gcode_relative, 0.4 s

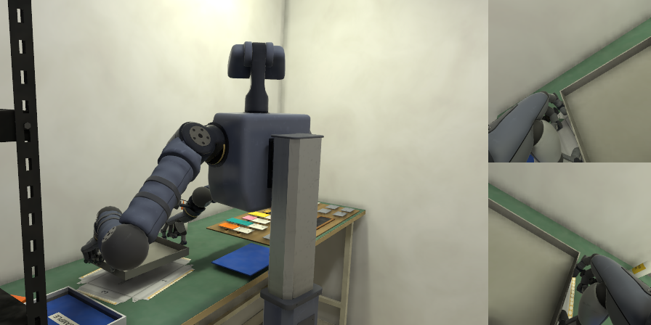R 395 66 62, -2 16 -99, 99 14 0, 39, tips 14 9 116, 15 84 116, 6 43 75, -10 40 66, -22 39 60. L 357 338 64, 3 -17 -99, -99 -13 -1, 40, tips 14 -9 116, 15 -84 116, 6 -43 75, -10 -40 67, -22 -39 60. Base. Camera -765 835 583, 71 -69 -15, -69 -72 3

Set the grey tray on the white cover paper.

T1 G91 G1 X19.8 Y16.6 Z-28.5 A0.0 B0.0 C10.2 S39.8
T1 M100 (thumb) -0.2 -0.9 -0.1
T2 G91 G1 X-25.2 Y6.6 Z-27.3 A0.1 B-0.1 C9.8 S39.9
